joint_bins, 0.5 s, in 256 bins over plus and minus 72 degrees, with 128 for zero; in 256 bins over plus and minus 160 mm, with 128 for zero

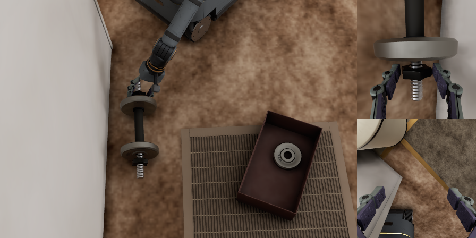R joints 52 0 55 0 -107 0, 640 -217 418, 0 0 -100, 0 -100 0, 106. L joints 9 5 50 28 -30 31, 527 224 73, 52 -16 -84, 63 -59 50, 60. Torso joints 221. Camera 918 920 1508, -26 -33 -91, -69 72 -6

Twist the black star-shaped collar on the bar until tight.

128 128 128 128 128 128 255 136 134 100 220 129 45 145 128
